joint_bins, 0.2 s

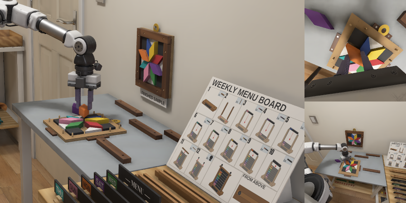R joints -74 103 101 123 85 74 76, 630 99 70, 0 0 -100, 84 -55 0, 33. Torso joints 589. Base. Camera 294 -1666 598, 31 91 -27, 95 -31 4

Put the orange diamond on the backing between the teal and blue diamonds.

128 127 130 128 130 127 127 62 128 128 128 128
